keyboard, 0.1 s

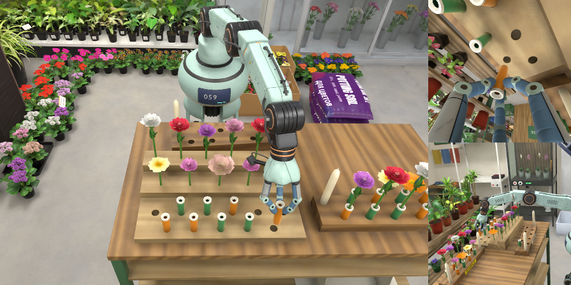R 198 698 498, 7 94 -35, 93 6 36, 15, tips 0 -16 146, 13 8 146, -12 8 146. Base. Camera 820, 2 69 73, 100 -3 0

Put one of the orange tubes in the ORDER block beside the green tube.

> r21 w10 e1 x15
